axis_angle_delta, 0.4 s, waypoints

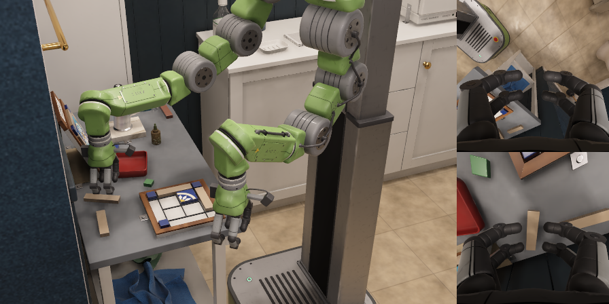R 610 -37 48, -1 0 -100, 38 92 -1, 30, tips 18 -23 130, 18 23 130, -18 23 131, -18 -23 131. L 398 380 138, 0 -1 -100, 63 78 -1, 30, tips 18 23 130, 18 -23 130, -18 -23 131, -18 23 130. Base. Camera 771 1377 1049, -29 -79 -54, -94 35 -1

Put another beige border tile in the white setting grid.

right position: 1.7 -0.9 -0.8; rotation: 0.08 -0.07 -0.99 5.2; gripper: 3.1; thumb: 0.0 -0.1 0.0; index: 0.0 0.0 0.0; middle: 0.0 0.0 0.0; ring: 0.0 0.0 0.0
left position: -0.1 0.0 0.0; gripper: 2.9; index: 0.0 0.0 0.0; middle: 0.0 0.0 0.0; ring: 0.0 0.0 0.0
base: 0.0 0.0 0.0
